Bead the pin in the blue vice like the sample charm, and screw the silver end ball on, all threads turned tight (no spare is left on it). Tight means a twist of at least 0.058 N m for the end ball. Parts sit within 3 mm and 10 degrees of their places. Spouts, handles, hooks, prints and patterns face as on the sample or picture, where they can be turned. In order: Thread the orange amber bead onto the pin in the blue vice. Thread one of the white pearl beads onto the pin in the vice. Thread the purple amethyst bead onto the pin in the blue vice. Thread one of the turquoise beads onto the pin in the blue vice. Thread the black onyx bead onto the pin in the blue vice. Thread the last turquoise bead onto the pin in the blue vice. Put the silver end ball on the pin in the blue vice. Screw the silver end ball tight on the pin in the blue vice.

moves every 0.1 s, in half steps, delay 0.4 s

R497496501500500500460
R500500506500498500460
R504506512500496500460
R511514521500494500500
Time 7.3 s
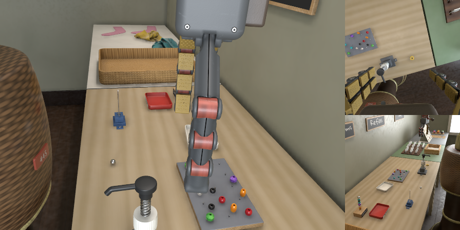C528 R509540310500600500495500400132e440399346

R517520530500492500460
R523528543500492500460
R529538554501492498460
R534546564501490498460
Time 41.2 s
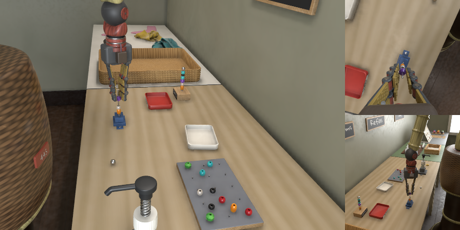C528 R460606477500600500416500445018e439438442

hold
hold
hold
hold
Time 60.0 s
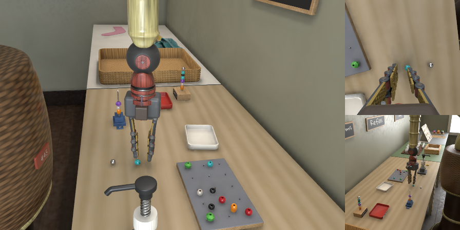C528 R486618416500600500400500508026e475445410

R496510499
R496508499500500500500
R496504494
R497500490
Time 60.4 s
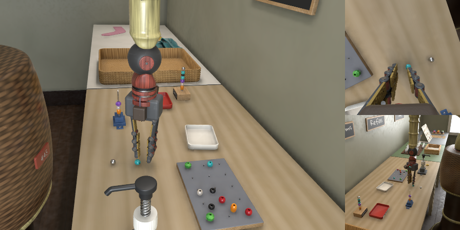C528 R487620416500600500403500523026e476447411

R496500488
R492500486
R492500486
R494502487
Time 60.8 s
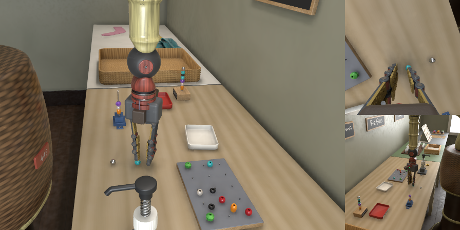C528 R487621416500600500403500523026e477448411

R496502488
R495500490
R495500490
R494500487
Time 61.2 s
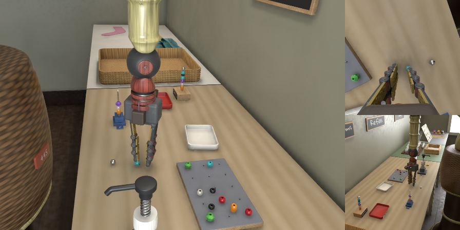C528 R486621414500600500403500523026e476448409

R494500487e475510480
R494502487
R495496490
R494490493
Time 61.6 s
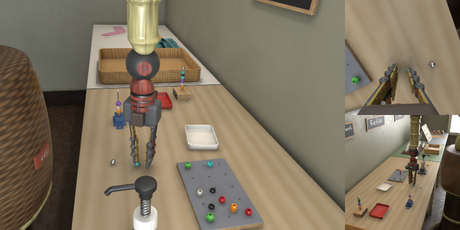C528 R486621413500600500403500523026e475448407

R487486501
R480484508
R478486509
R482490508
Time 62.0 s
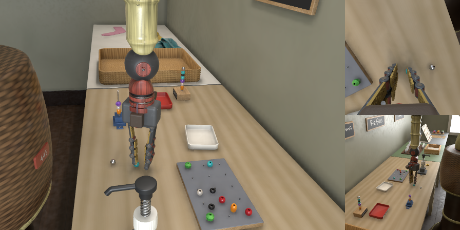C528 R486621411500600500403500523026e475447406

R489496502e463508486
Re466508481
Re468510482
Re468508482
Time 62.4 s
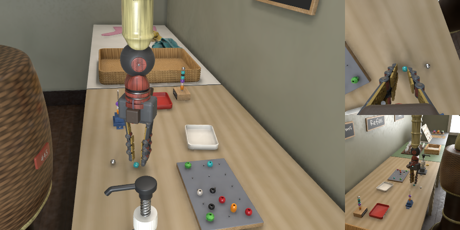C528 R482618413500600500403500523026e472445408

hold
hold
R496498499500492500500
R497498501500482500500
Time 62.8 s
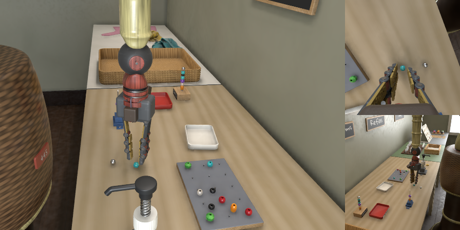C528 R482618413500600500403500523026e472445408

R497498501500472500500
R496496500500466500500
R494498500500462500500
R497498501501462498500
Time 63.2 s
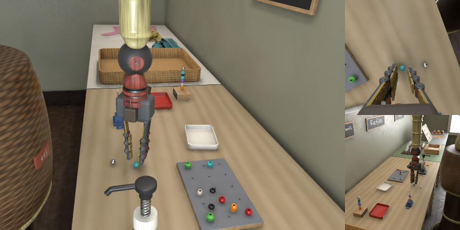C528 R482618413500600500401500517026e472445409

R497496501500464500500
R496496500500464500500
R497498501500462500500
R497498501500462500500
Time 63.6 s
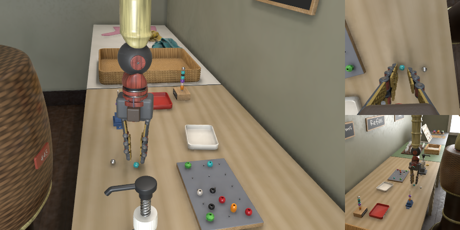C528 R482618414500600500400500490026e473445410

R499496502500464500500
R496496500500464500500
R496498500500464500500
R497498501500462500500
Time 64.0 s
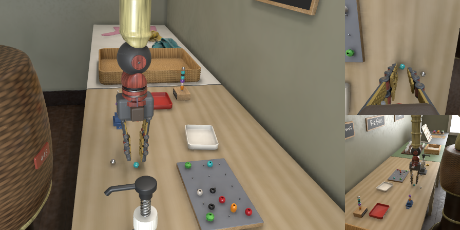C528 R481618414500600500406500467026e474444411

R499496502500462500500
R499496502500464500500
R499496502500464500500
R497498501500464500500
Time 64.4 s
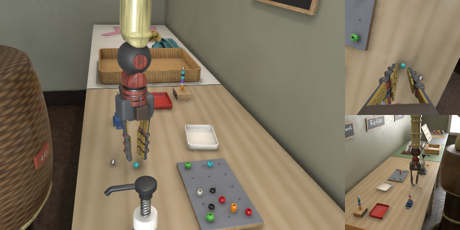C528 R481619415500600500418500443026e475445412

R496498500501464498500
R496498500501462498500
R497496501498462499500
R498498499498464499500
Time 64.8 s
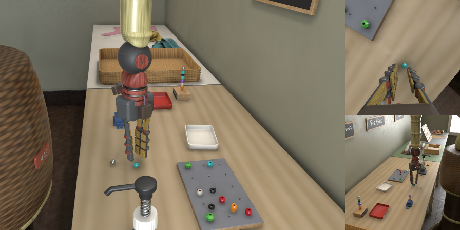C528 R481618416500600500437500423026e474444412

R498498499500464500500
R497498501500464500500
R497500501500470500500
R499502502501476498500
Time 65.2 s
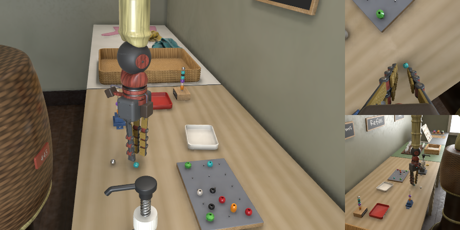C528 R481619416500600500460500408026e470445410

R496506499501486498500
R494508498
R496510499
R498508499
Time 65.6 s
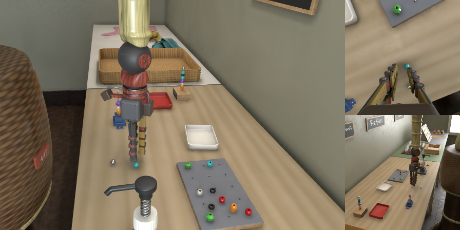C528 R481619417500600500485500401026e470446411

R503504499
R505500498500500500500
R508500496
R508502496
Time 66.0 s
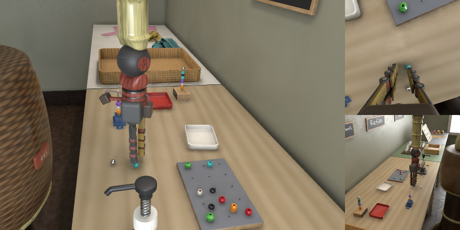C528 R481621417500600500487500401026e470448411

R509500499
R507502498
R508502496
R508502496
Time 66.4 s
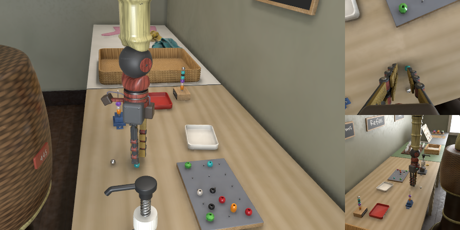C528 R483621417500600500487500401026e471448411

R508502496
R506502496
R506502496
R507502498
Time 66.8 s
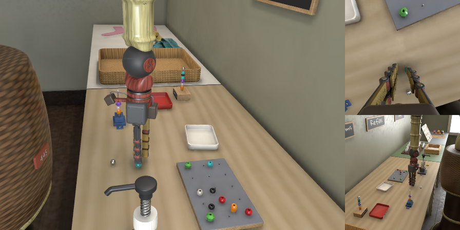C528 R484621417500600499487499401026e473448411

R503496499
R498488495
R492482486
R489482479
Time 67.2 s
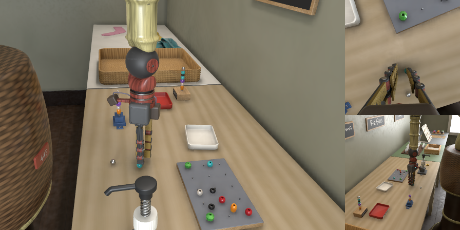C528 R487622416500600500487500401026e475448411

R487488478
R492492482
hold
hold
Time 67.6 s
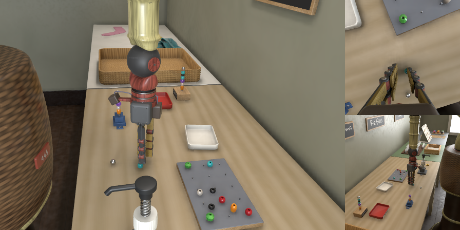C528 R486619414500600500487500401026e475446409

hold
hold
R496502499
R496510499
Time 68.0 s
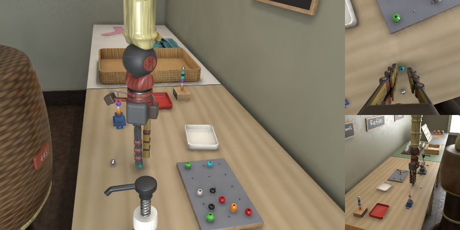C528 R485619412500600500487500401026e474445407

R496520500
R496524499
R498520499
R498510499
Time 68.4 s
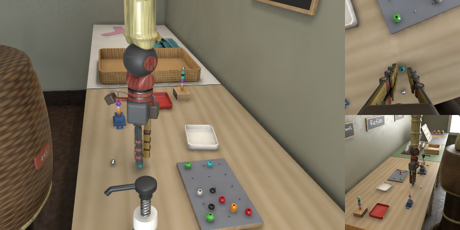C528 R485619413500600500487500401026e474446407

R498502499
hold
R497498497
R497498497500500500474
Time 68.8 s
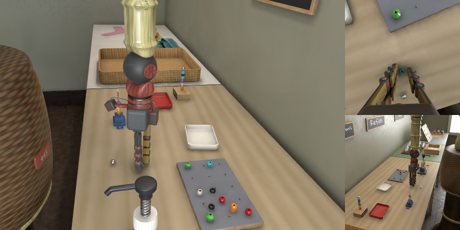C528 R485624413500600500487500401026e474451407

hold
hold
hold
hold
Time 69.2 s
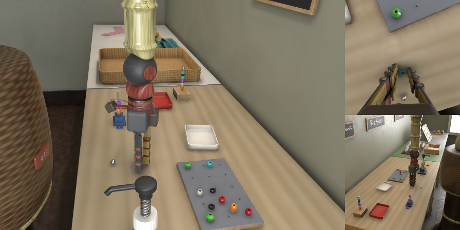C528 R485625413500600500487500401026e474451407

hold
hold
hold
hold
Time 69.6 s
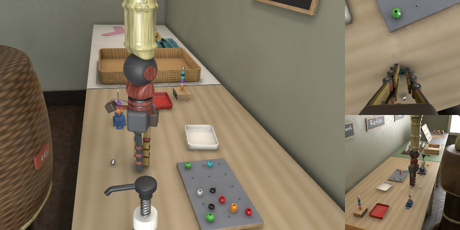C528 R485625413500600500487500401015e474451407

hold
R496490499
R496480499
R498464499500506500500
R496452500500514500500
R491444514500520500500
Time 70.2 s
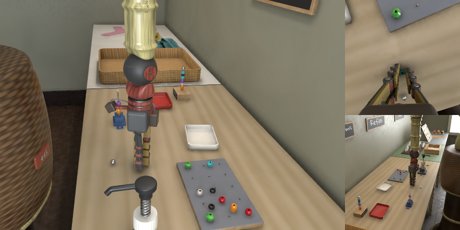C528 R485624413500600500487500401014e474451407

R482438532500522500500
R473440554500524500500
R466446573500526500500
R463450582500526500500
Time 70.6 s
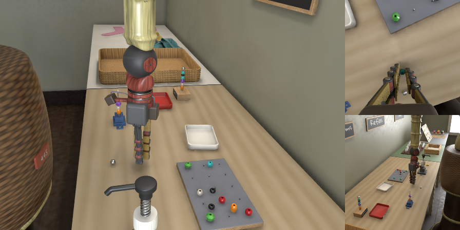C528 R485617413500600500481500402014e472442408

R464448585500526500500
R464448585501526503500
R464448585501526503500
R464450585502524501500
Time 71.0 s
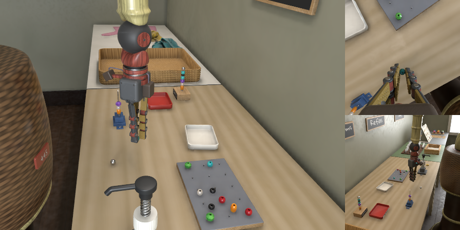C528 R479605426501600500463500407014e461431417

R463450587502524501500
R463454587502526501500
R463460587502526501500
R465470581502526501500
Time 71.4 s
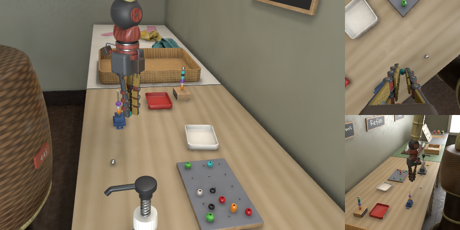C528 R472595444501600499446499416014e449424424

R469480572501526503500
R476486559501526503500
R480492548502524501500
R486494533503520499500
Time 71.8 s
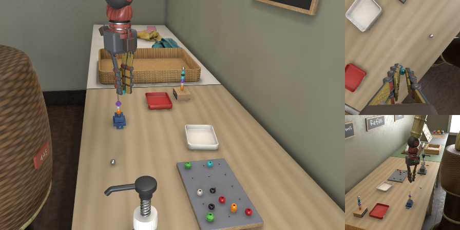C528 R465586463501600499432500427014e439420430

R490496522503516499500
R493498508
R496502500
R499502497500500500500
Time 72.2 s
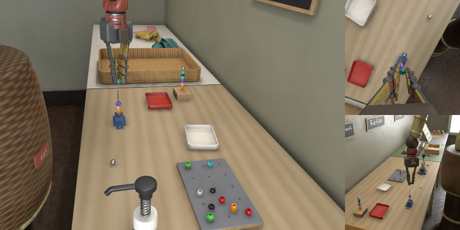C528 R460584475500600499420500441014e435421434

hold
hold
hold
R496510499
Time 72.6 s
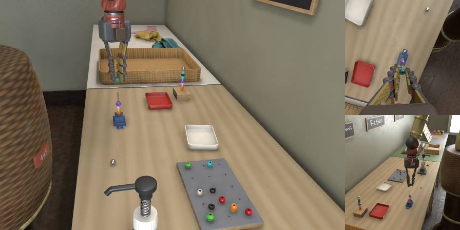C528 R459585477500600500416500445014e435422435

R496524499
R498530499
R500526500
R497520497
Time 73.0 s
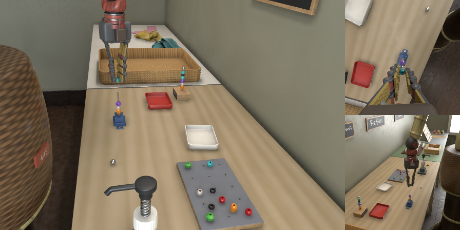C528 R459587477500600500416500445014e435422436

R497514497
R499510497
R499510497
R499512497
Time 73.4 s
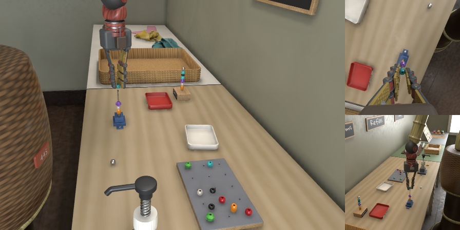C528 R459592478500600499416500445014e437427439

R498512499
R496516499
R496520499
R497524497
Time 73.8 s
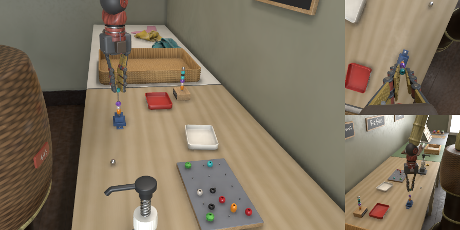C528 R460596477500600500416500445014e438429440

R499524497
R499520497
R497514497500500500511
R497506497
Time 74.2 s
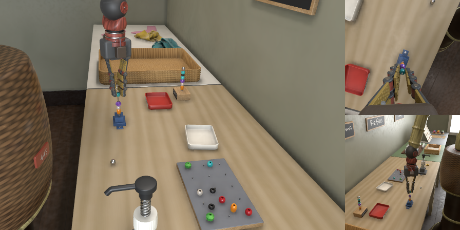C528 R459601478500600500416500445014e439433443

hold
hold
hold
R498496499
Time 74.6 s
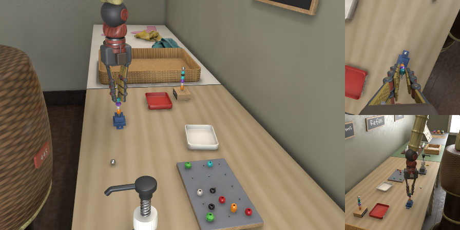C528 R459604477500600499416500445015e440436444

hold
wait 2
R499482497
R499466497500502500500
R499448497500508500500
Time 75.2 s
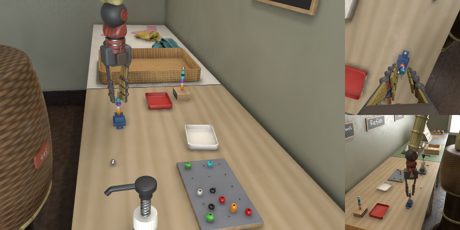C528 R459604477500600500416500445026e440436444

R499438491500516500500
R518436475500524500500
R538446450500530500500
R556474429500534500500
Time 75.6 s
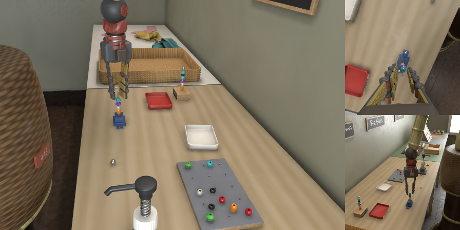C528 R459598477500600500415500447026e438432442

R565498417500534500500
R567514412500532500500
R569518413500532500500
R567520412498532499500
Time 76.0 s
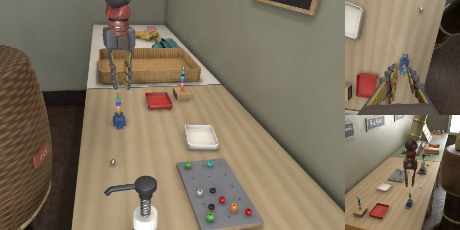C528 R467588469500600500406501466026e441423432

R567520412498532499500
R566520414499532497500
R567520412499532497500
R569520413499532497500
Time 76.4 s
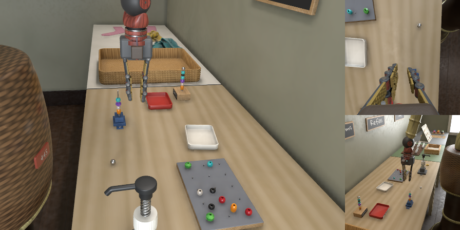C528 R482592450499600501401499489026e453425422

R569520413498534499500
R567520412498534499500
R567520412499532497500
R567520412499532497500
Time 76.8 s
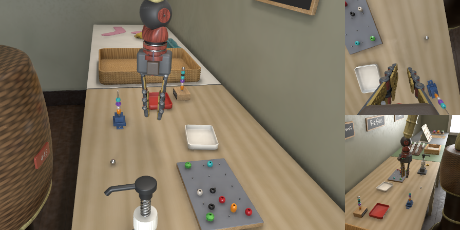C528 R496597432500600501401500513026e465429412

R569520413499532497500
R569520413499532497500
R566520414498532499500
R565522417498532499500
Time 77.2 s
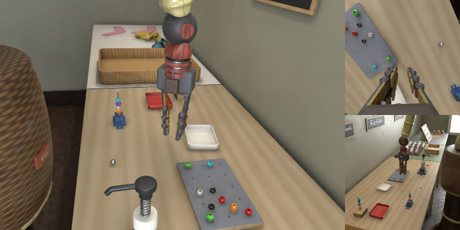C528 R513602412500600501408499539026e475434399

R560524424499532497500
R546530440499532497500
R533532457499532497500
R518530475498528499500
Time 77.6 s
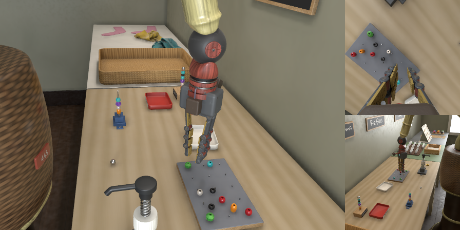C528 R525606396499600501418499557026e484440387

R507522488498522499500
R501512496
hold
R498496499501500498500
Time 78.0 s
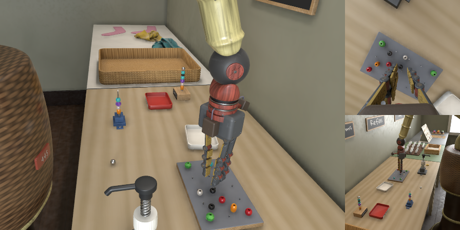C528 R533613387499600500433499574026e489448381

hold
hold
R498504499
R498512499
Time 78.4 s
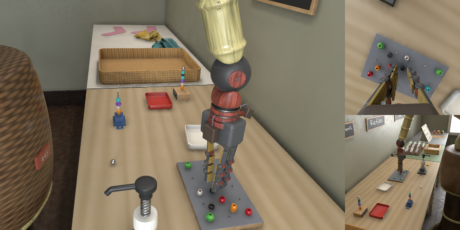C528 R534615386500600500437500578026e490450381

R498520499
R498524499
R496520499
R496512499
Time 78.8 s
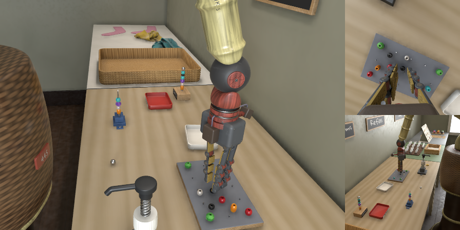C528 R533617386500600500437500578026e491451381

R499502497
hold
hold
R498498499500500500475
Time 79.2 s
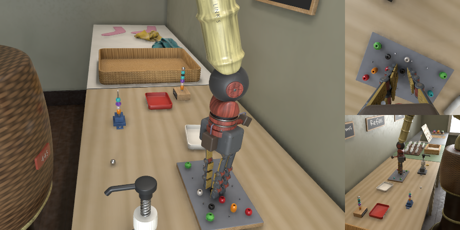C528 R534621386500600500437500578026e492455381

hold
hold
hold
hold
hold
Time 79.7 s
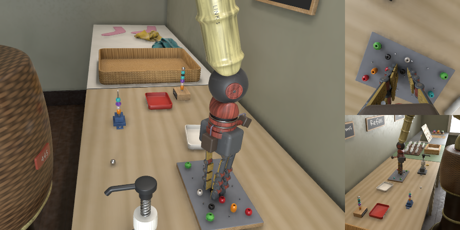C528 R533622386500600500437500578026e492455381

hold
hold
hold
hold
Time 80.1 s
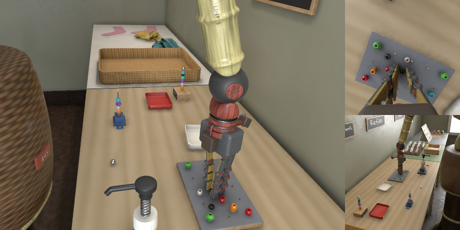C528 R533622386500600500437500578014e492455381

hold
hold
R499488497
R498476499
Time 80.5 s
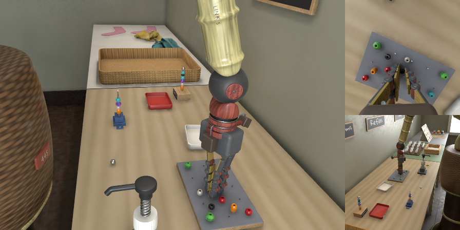C528 R533622386500600500437500578013e492455381

R496460500500492500500
R492448505500484500500
R479442522500476500500
R463444542500470500500
R445456563500468500500
R435466576499468502500
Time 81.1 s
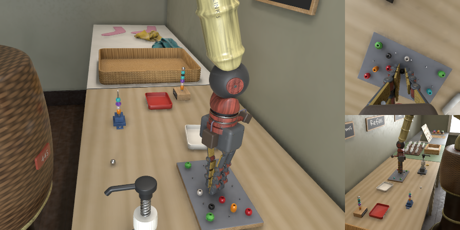C528 R533616387500600500434500575013e490449381

R431470581499466502500
R431470583502466501500
R429472582502468501500
R429470582501468503500
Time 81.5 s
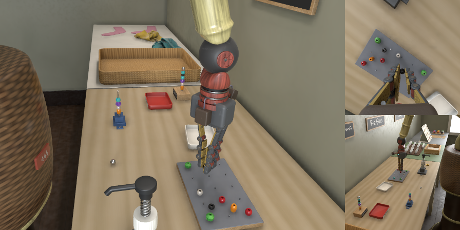C528 R525606397501600499420501559013e482439390

R431470583501468503500
R431470583502468501500
R429472582502468501500
R431470583501466503500
